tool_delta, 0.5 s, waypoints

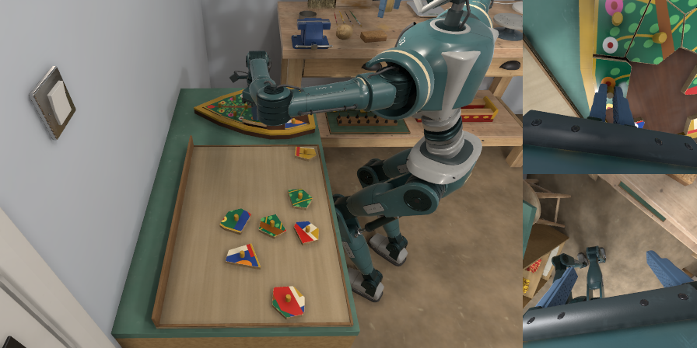R 494 511 1410, 0 100 0, 69 0 72, 110. L -14 737 1031, -1 100 1, 58 0 82, 11. Base. Camera 801, 0 71 71, 100 0 0

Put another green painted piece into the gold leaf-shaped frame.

R500500500 L499501510500500500489 B500500500
